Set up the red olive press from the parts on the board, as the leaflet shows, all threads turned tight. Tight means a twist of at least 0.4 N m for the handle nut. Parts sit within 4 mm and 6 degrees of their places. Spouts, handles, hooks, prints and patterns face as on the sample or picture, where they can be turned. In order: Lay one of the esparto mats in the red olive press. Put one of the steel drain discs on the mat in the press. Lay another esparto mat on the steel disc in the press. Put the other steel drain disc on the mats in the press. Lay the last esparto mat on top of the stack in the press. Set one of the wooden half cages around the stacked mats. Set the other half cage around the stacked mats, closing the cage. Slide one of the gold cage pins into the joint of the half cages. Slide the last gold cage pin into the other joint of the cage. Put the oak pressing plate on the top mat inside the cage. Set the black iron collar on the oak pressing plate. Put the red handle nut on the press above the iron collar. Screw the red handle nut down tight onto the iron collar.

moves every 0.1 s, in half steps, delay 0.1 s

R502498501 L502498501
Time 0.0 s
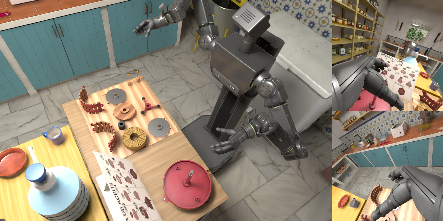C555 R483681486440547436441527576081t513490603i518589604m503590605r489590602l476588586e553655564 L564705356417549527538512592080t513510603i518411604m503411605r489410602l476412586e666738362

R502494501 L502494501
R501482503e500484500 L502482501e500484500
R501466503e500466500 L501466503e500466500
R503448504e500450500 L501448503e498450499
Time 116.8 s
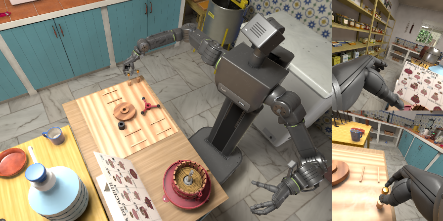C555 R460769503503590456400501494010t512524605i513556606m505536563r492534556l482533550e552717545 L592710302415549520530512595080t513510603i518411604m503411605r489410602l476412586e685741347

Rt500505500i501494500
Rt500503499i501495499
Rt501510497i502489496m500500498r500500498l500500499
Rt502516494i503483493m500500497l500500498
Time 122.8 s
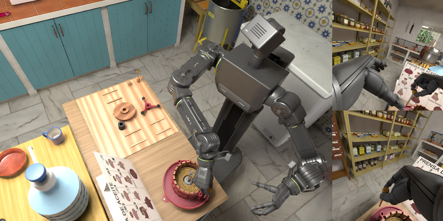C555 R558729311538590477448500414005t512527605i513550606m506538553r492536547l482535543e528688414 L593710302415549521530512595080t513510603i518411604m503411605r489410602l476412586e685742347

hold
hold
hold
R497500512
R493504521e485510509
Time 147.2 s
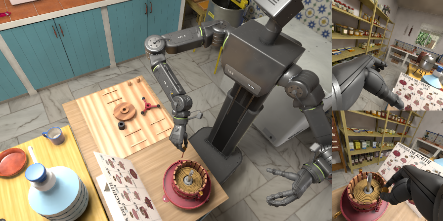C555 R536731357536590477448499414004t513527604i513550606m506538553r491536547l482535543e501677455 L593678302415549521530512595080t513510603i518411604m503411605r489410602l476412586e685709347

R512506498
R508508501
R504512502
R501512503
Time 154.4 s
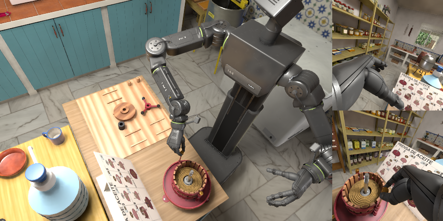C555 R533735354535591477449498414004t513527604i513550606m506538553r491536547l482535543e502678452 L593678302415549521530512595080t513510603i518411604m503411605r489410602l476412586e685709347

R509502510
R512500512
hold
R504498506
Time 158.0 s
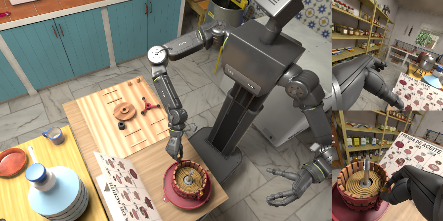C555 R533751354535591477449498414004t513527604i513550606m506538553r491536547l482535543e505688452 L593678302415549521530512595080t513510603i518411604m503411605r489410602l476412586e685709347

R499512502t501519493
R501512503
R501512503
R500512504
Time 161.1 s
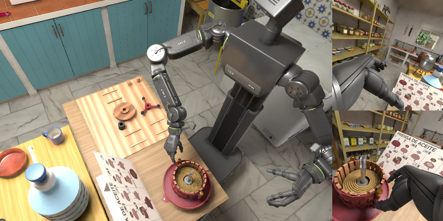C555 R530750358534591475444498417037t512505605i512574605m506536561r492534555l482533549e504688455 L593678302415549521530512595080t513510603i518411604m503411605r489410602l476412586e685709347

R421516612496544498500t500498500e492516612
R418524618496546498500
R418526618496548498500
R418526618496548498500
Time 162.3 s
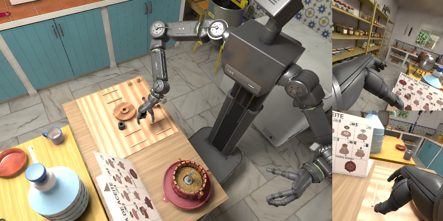C555 R490761411508587452402498479042t512502605i512576605m505537562r492534555l482533550e507689503 L592678302415549521530512595080t513510603i518411604m503411605r489410602l476412586e685709347

R419526616496548498500
R417526615496548498500
R417526615496546498500
R420526614496546498500
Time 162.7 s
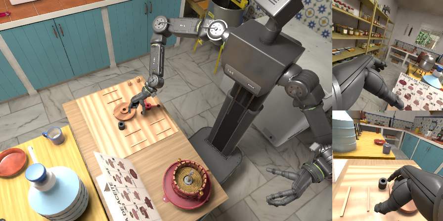C555 R476765429496586449400499505042t512502605i512576605m505537562r492534555l482533550e511687511 L592678302415549521530512595080t513510603i518411604m503411605r489410602l476412586e685709347

R424524609496544498500
R431522597498540499500
R445516579497532501500
R461512557497524501500
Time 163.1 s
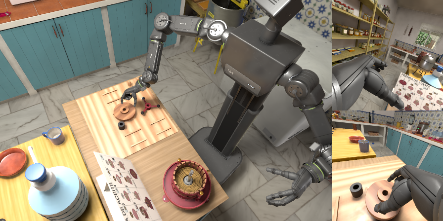C555 R464769446486585450404500528042t512502605i512576605m505537562r492534555l482533550e513685516 L592677302415549521530512595080t513510603i518411604m503411605r489410602l476412586e685709347

R477506534
R489502517500508500500
hold
hold
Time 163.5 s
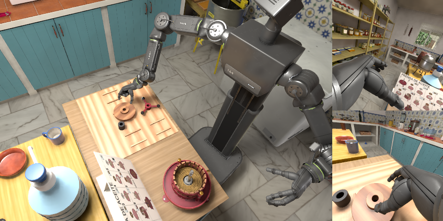C555 R459770451481585450407501536042t512502605i512576605m505537562r492534555l482533550e513685516 L592677302415549520530512595080t513510603i518411604m503411605r489410602l476412586e685709347

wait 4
R503498499
hold
hold
hold
R500508494
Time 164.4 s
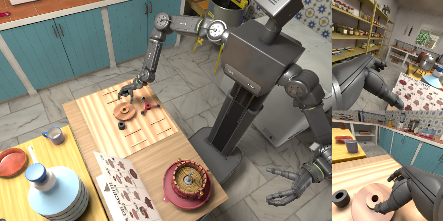C555 R459770451481585450407501536042t512502605i512576605m505537562r492534555l482533550e513685516 L592678302415549521530512595080t513510603i518411604m503411605r489410602l476412586e685709347

R499520487e491514479
R497536477
R494548472
R496556474
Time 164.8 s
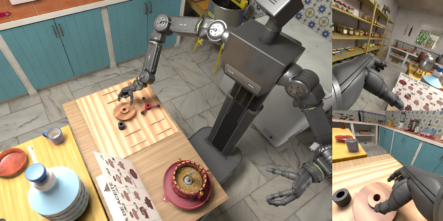C555 R459773449481585450407501536042t512502605i512576605m505537562r492534555l482533550e512687514 L592677302415549520530512595080t513510603i518411604m503411605r489410602l476412586e685709347

R495556481
R498548488
R500536494
R502522496
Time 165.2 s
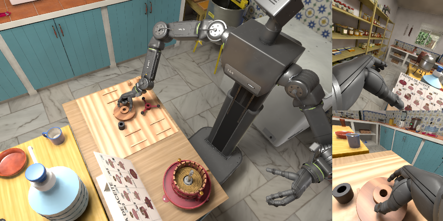C555 R458782446481585450407501536042t512502605i512576605m505537562r492534555l482533550e512694508 L592678302415549520530512595080t513510603i518411604m503411605r489410602l476412586e685709347

hold
hold
hold
hold
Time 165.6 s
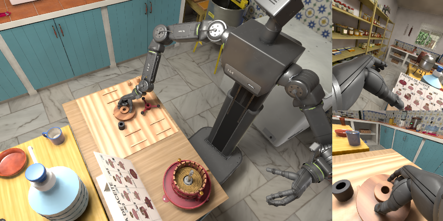C555 R458785445481585450407501536042t512502605i512576605m505537562r492534555l482533550e512696506 L592678302415549521530512595080t513510603i518411604m503411605r489410602l476412586e685709347

Rt500504500i500495500
hold
Ri500495500
Rt500503500i500495500
Rt500503500i500495500
Rt500503500i500495500
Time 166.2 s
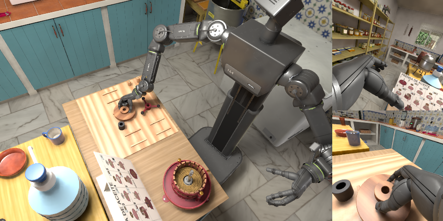C555 R458785445481585450407501536034t512507605i512570605m505537562r492534555l482533550e512696506 L592678302415549521530512595080t513510603i518411604m503411605r489410602l476412586e685709347

Rt500503500i501500500
Rt500503500i500501500
Ri500495500
Rt501511499i501486498m500500498r500500498l500500498
Rt502518497i502479496m500500497
Rt502521497i502479496r500500497
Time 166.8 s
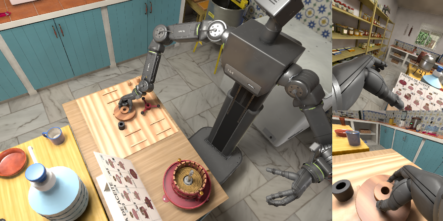C555 R458785445481585450407501536029t512510605i513566605m505537561r492534554l482533549e512696506 L592678302415549521530512595080t513510603i518411604m503411605r489410602l476412586e685709347

R501490503t502523496i502478495m500500497l501500498
R501474503r500500498
R501448503m500500497r500500498l501500498
R502420501r500500498l500500498
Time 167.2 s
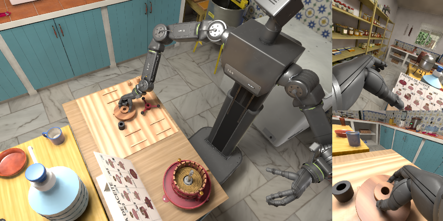C555 R458783445481585450407501536028t512510605i512565605m505537558r492534552l483533547e512695507 L592678302415549521530512595080t513510603i518411604m503411605r489410602l476412586e685709347

R507396494502498501500
R517380481502494501500m500500498r500500498l500500498
R535386458500486500500
R556406433500476500500e495464511
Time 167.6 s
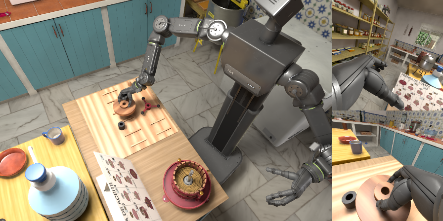C555 R459767443482585451406500535028t512510605i512565605m505537556r492533550l482533545e512687512 L592677302415549521530512595080t513510603i518411604m503411605r489410602l476412586e685709347

R572430411500468500500t501523495m500500498r500501498l500501499e490480494
R581444399500464500500
R583452394498462499500
R586454393498462499500
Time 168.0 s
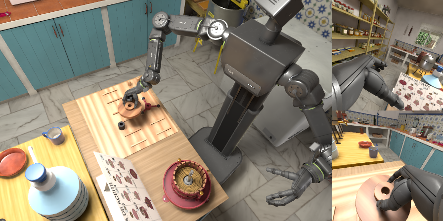C555 R470756429490585449402500519028t512510604i512565605m505537554r492534548l482534543e511683513 L592678302415549520530512595080t513510603i518411604m503411605r489410602l476412586e685709347

R586454393498462499500
R586454393497462501500
R587456391498462499500t501522496m500501499r500501499l500501499
R587456391500462500500e477514436
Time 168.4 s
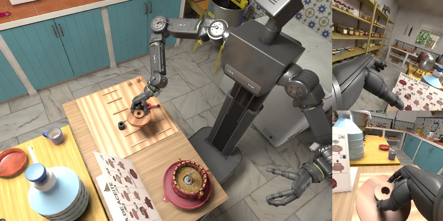C555 R484749412501585447400500499028t512510604i512565605m505537553r492534548l482534543e508685507 L592677302415549520530512595080t513510603i518411604m503411605r489410602l476412586e685709347

R586456393500462500500e476512427
R586454393500462500500e476508423
R586454393498462499500e480512418
R586454393498462499500e482510412
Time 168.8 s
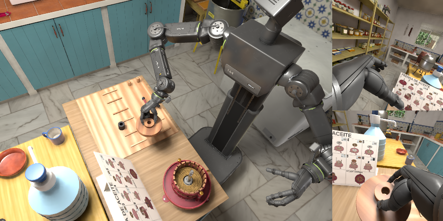C555 R497742395512585449402500478029t511510604i512565605m505538552r492535547l482535542e505687497 L592678302415549520530512595080t513510603i518411604m503411605r489410602l476412586e685709347

R586454393498462499500e485506407
R586454393500462500500e488502400
R586456393500462500500e492498395
R586456393498464499500e496492390
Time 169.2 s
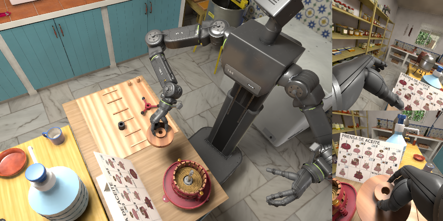C555 R511735377522585452409500459029t511510604i512565605m505538552r492535547l482535542e502689482 L592678302415549520530512595080t513510603i518411604m503411605r489410602l476412586e685709347

R587460391498464499500
R587464391497466501500
R589474390497468501500
R589484390498472499500e529500380
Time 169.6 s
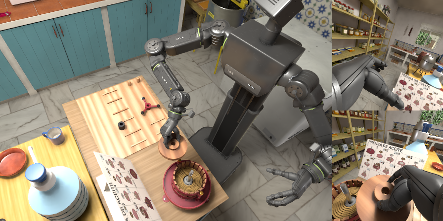C555 R525730359531585457419500442029t511510604i512565605m505538552r492535547l482535542e502688465 L592678302415549520530512595080t513510603i518411604m503411605r489410602l476412586e685709347

R586494393500476500500e536500383
R580502403500482500500e541502391
R566506419498486499500e541506411
R551506441497490501500e534504434
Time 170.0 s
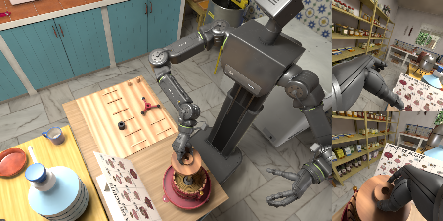C555 R539729342536585462427501431029t511510604i512565605m505538552r492535547l482535542e507688446 L593678302415549520530512595080t513510603i518411604m503411605r489410602l476412586e685709347

R533504464
R516500483
R507498494
hold
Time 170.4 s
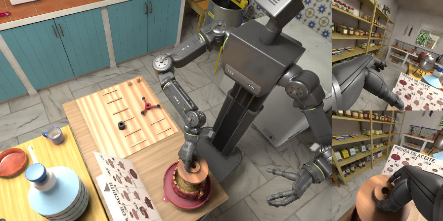C555 R544730336537585463430500429029t511510604i512565605m505538552r492535547l482535542e511689438 L593678302415549521530512595080t513510603i518411604m503411605r489410602l476412586e685709347

hold
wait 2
Rt503522496r499501500
R498498506
hold
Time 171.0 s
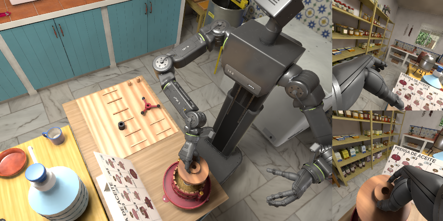C555 R544730335537585462430500429029t511510604i512565605m505538552r492535547l482535542e511689437 L593678302415549521530512595080t513510603i518411604m503411605r489410602l476412586e685709347

hold
R500496506
hold
hold
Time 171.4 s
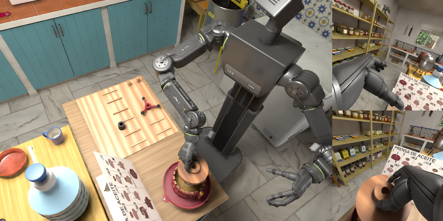C555 R544730335537585462430500429029t512510604i512565605m505538552r491536547l482535542e511689437 L593678302415549521530512595080t513510603i518411604m503411605r489410602l476412586e685709347

hold
R500506500501498498500
R501514498
R501520498
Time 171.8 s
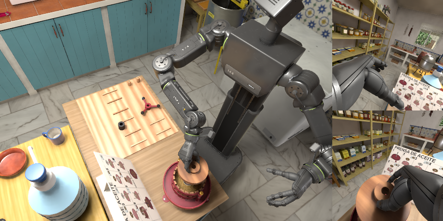C555 R544731335538585463430500429029t512510604i512565605m505538552r491536547l482535542e511689438 L593678302415549521530512595080t513510603i518411604m503411605r489410602l476412586e685709347

R502524501
R501532503
R500542504
R500558504
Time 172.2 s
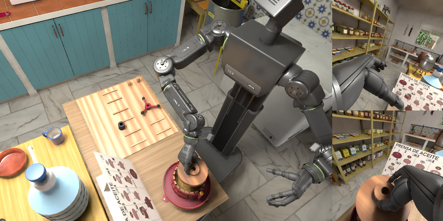C555 R544735335538585463430500428029t512510604i512565605m505538552r491536547l482535542e512691437 L593678302415549521530512595080t513510603i518411604m503411605r489410602l476412586e685709347

R498568504
R500566504e516530498
R500554504
hold
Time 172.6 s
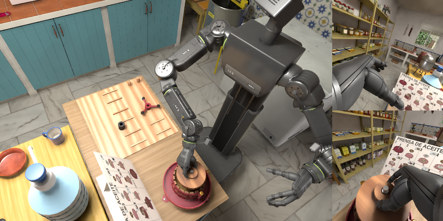C555 R544746335538585463430501428029t512510604i512565605m505538552r491536547l482535542e515697438 L593678302415549521530512595080t513510603i518411604m503411605r489410602l476412586e685709347

R500514504
hold
hold
hold
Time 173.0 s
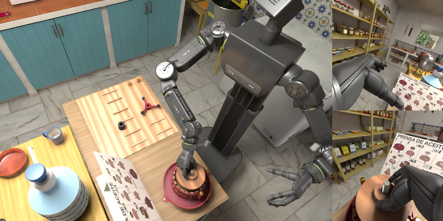C555 R544749335538585463430500428029t512510604i512565605m505538552r491536547l482535542e516698438 L593678302415549521530512595080t513510603i518411604m503411605r489410602l476412586e685709347

R501498503
R501502503t501523496
R501506503
R499510502
R498512504
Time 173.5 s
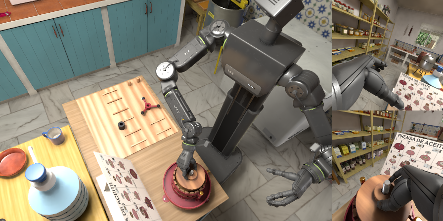C555 R544750335538585463430500428029t511510604i512565605m505538552r491536547l482535542e516699438 L593678302415549521530512595080t513510603i518411604m503411605r489410602l476412586e685709347

R500512504
R500512504
R501512503
R501512503
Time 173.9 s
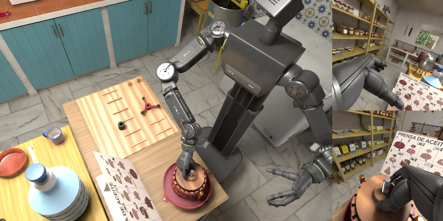C555 R544752335538585463430500428029t511510604i512565605m505538552r491536547l482535542e516700438 L593678302415549521530512595080t513510603i518411604m503411605r489410602l476412586e685709347

R501512503
R500512504
R500512504
R500512504
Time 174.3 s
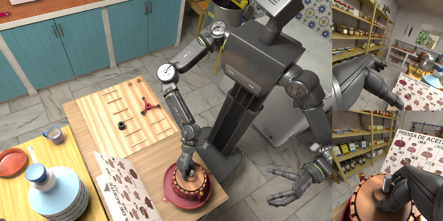C555 R544754335538585463430500428029t511510604i512565605m505538552r491536547l482535542e517701438 L593678302415549521530512595080t513510603i518411604m503411605r489410602l476412586e685709347

R501512503
R501512503
R501512503
R500512504
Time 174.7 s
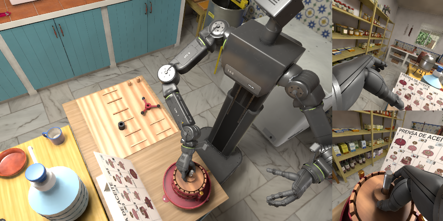C555 R544757335538585463430500428029t511510604i512565605m505538552r491536547l482535542e518703438 L593678302415549521530512595080t513510603i518411604m503411605r489410602l476412586e685709347

R498512504
R498512504
R499512502
R501512503
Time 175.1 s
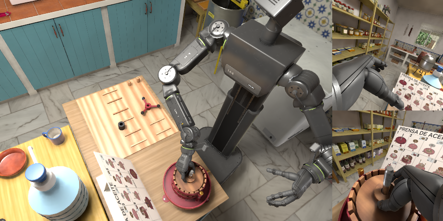C555 R544759335538585463430500428029t511510604i512565605m505538552r491536547l482535542e519704438 L593678302415549521530512595080t513510603i518411604m503411605r489410602l476412586e685709347

R501510503
R500510504
hold
hold
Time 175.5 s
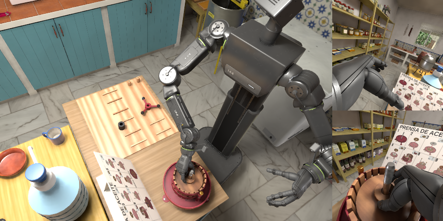C555 R544761335538585463430500428029t511510604i512565605m505538552r491536547l482535542e520705438 L593678302415549521530512595080t513510603i518411604m503411605r489410602l476412586e685709347

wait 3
Rt501512499i501489499
R501496503t499500500i500499500
Rt500499500i500501500
Rt500499500i500501500
Rt500498500i500502500
Rt500498500i500502500
Rt501494500i501507500m500499504r500499503l500499503
Rt501496500m500498506
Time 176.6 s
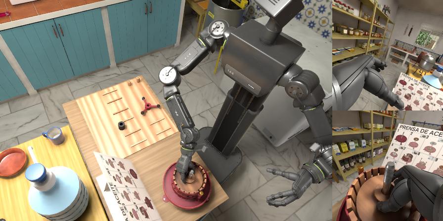C555 R544761335538585463430500428034t511507604i512568605m505538552r491536547l482535542e520705438 L593678302415549521530512595080t513510603i518411604m503411605r489410602l476412586e685709347

Rt501498500m500499507r500499506l501498505
R499496502t501500500m500500505r500499504l500499502
R499482502m500500504r500500503e493486497
R498464504r500500502l500500501e486478498
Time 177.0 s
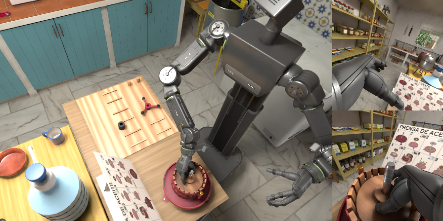C555 R544761335538585463430500428039t512503604i513574605m505536560r491534552l482533547e520705438 L593678302415549521530512595080t513510603i518411604m503411605r489410602l476412586e685709347

R497442507e478468502
R489430517r500500502e469464511
R463434541498502499500l501500501e456462538
R435450568l501500501
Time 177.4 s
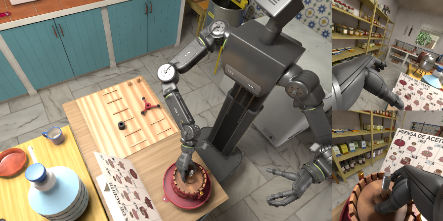C555 R544754336538585463430500429039t513503604i513574605m505536562r491534554l482533548e517701438 L593678302415549521530512595080t513510603i518411604m503411605r489410602l476412586e685709347

R413470589496506498500r500499501l500500501
R401484602494510498500l500500501
R396492608493514495500l500500501e459486619
R395498610493516495500e466482618
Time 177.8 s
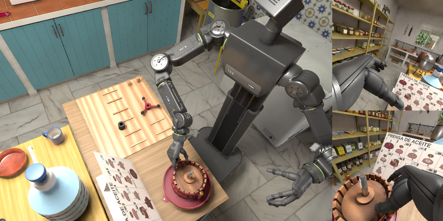C555 R532748347537584460428499431039t513503604i513574605m505536562r491534556l482533549e508697452 L593678302415549521530512595080t513510603i518411604m503411605r489410602l476412586e685709347

R398502609493516495500
R398506609493516495500
R396510608493516495500
R396516608493518495500
